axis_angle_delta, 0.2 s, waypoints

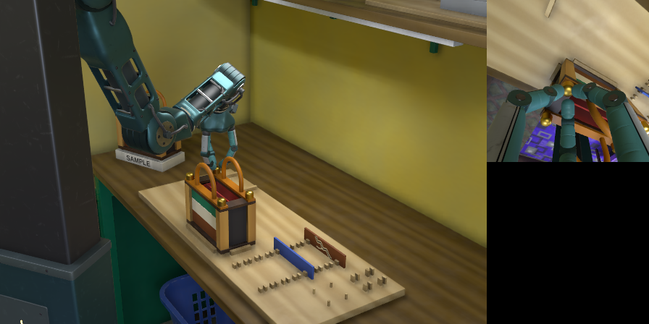R 507 -42 176, -1 0 -100, -60 -80 0, 13, tips 0 -15 152, 13 7 153, -12 7 152. Base. Camera -843 -684 813, 85 36 -39, 38 -92 -1

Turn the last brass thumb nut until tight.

position: 0.1 0.0 -0.3; rotation: 0.00 0.00 1.00 28.4; gripper: 1.2; thumb: 0.0 0.0 0.0; index: -0.1 0.0 0.0; middle: 0.0 0.0 0.0
base: 0.0 0.0 0.0
